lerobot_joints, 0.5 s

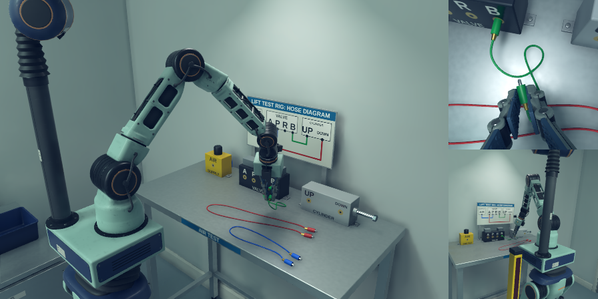R joints 6 36 -16 104 45 35 -81, 579 -112 84, 30 16 -94, 46 -89 0, 12. Torso joints 419. Base. Camera -440 -867 738, 67 65 -35, 69 -72 -2
{"j1.pos": 5.9, "j2.pos": 36.1, "j3.pos": -16.5, "j4.pos": 103.9, "j5.pos": 44.8, "j6.pos": 35.0, "j7.pos": -81.5, "grip.pos": 9, "t1.pos": 419.2, "forward.pos": 0.0, "left.pos": 0.0, "turn_left.pos": 0.0}

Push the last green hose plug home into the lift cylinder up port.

{"j1.pos": 3.7, "j2.pos": 43.0, "j3.pos": -24.1, "j4.pos": 97.5, "j5.pos": 47.8, "j6.pos": 31.4, "j7.pos": -59.0, "grip.pos": 0, "t1.pos": 419.2, "forward.pos": 0.0, "left.pos": 0.0, "turn_left.pos": 0.0}
